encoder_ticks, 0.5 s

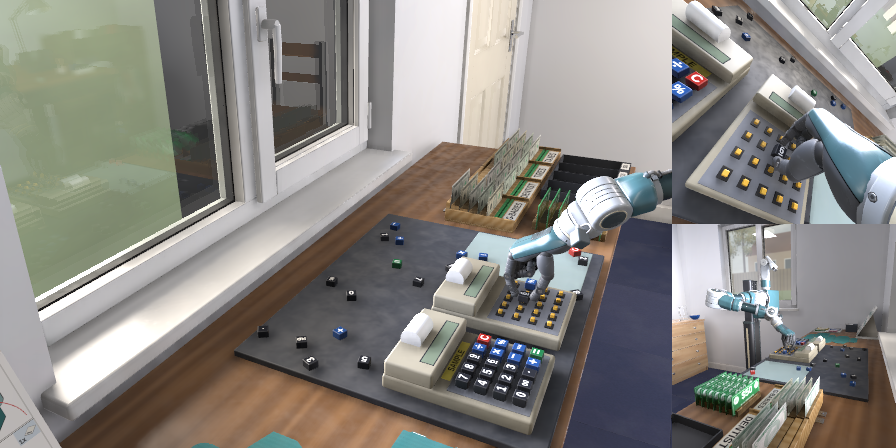R joints 77 103 -96 133 51 -45 48, 381 -344 818, 0 0 -100, 100 -1 0, 10, tips 15 30 124, 15 65 125, 7 45 62, -10 42 56, -22 42 51. Torso joints 596. Base. Camera 224 684 1413, 43 -80 -42, -88 -47 -1
2919,3216,950,3566,2624,1537,2589,10,15,30,124,15,65,125,7,45,62,-10,42,56,-22,42,51,596,0,0,2048

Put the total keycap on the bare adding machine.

2919,3216,950,3566,2624,1537,2589,17,15,25,124,15,68,125,7,44,70,-10,40,63,-22,40,57,596,0,0,2048
